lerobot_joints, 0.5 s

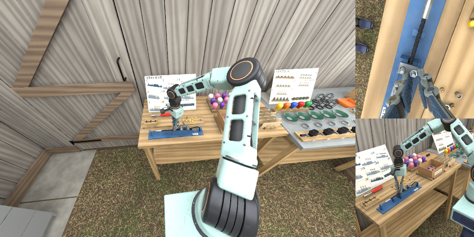R joints 29 57 54 98 -56 55 107, 541 79 80, 1 0 -100, 86 52 1, 12. Torso joints 438. Base. Camera 0 125 724, 68 -8 -73, -12 -99 0
{"j1.pos": 28.7, "j2.pos": 57.2, "j3.pos": 54.5, "j4.pos": 98.5, "j5.pos": -56.1, "j6.pos": 55.4, "j7.pos": 107.2, "grip.pos": 9, "t1.pos": 437.8, "forward.pos": 0.0, "left.pos": 0.0, "turn_left.pos": 0.0}

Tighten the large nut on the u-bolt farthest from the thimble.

{"j1.pos": 30.5, "j2.pos": 60.4, "j3.pos": 58.8, "j4.pos": 97.6, "j5.pos": -60.1, "j6.pos": 58.8, "j7.pos": 81.0, "grip.pos": 20, "t1.pos": 437.5, "forward.pos": 0.0, "left.pos": 0.0, "turn_left.pos": 0.0}
